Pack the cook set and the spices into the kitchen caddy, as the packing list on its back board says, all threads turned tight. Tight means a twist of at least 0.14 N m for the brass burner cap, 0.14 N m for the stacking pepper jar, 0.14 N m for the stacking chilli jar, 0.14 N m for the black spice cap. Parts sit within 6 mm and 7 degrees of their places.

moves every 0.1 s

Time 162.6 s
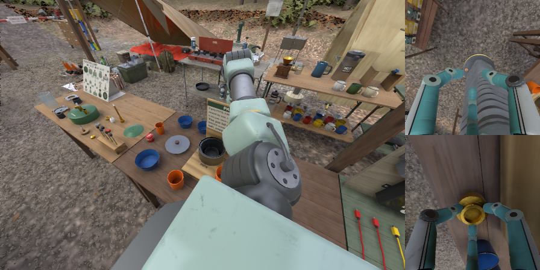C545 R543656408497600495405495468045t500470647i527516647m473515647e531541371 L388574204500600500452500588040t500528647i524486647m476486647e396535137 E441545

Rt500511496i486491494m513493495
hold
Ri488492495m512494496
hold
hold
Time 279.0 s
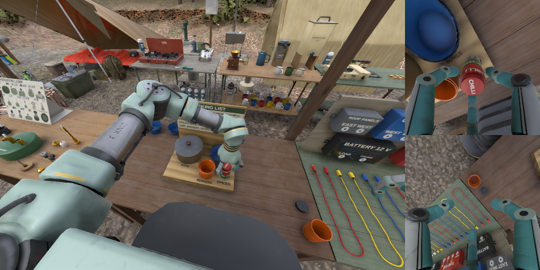C545 R616583280500600500487500599077t500453647i541524646m460523646e558484281 L528641337500600500599500484058t500537647i532481647m468481647e463554338 E513545

L499499499500431500500e495517500
Re501501503 L499499499501432500500
L499498499501432500500
L499500499500432501500
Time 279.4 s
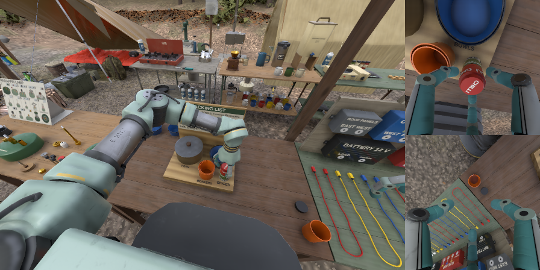C545 R616585280500600501487499599077t500453647i541524646m460523646e559485281 L528642337500600500585500552058t500537647i532481647m468481647e461561338 E513545

L499498499500432500500t500496500i496502500m503502500
L499498499500432500500t500488500i490506500m510506500
L499499498501435500500t500488500i490506500m510506500
L499499499500454500500t500499499i498501499m502501499
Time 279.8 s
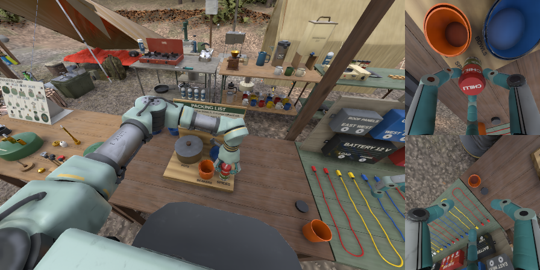C545 R616584280500600500487500599077t500453647i541524646m460523646e558484281 L528641337500600500512500599046t500530647i527484648m473484647e460566338 E513545

L499499499500475500500t500495497i491505496m507505496
L499500500t500489495i484510492m514509493
L499501499500499500500t500485494i481511491m518510492
L499502499500507500500t500486495i482511492m517509493
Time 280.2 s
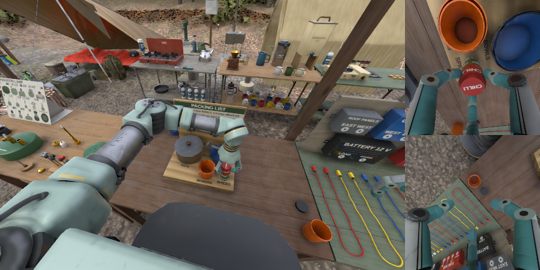C545 R616584280500600500487500599077t500453647i541524646m460523646e558484281 L528641337500600499490501600044t500530646i526485646m474485646e459568337 E513545

L499502499500517500500
L499502499500534500500
L499502499500551500500
L499502499500563500500
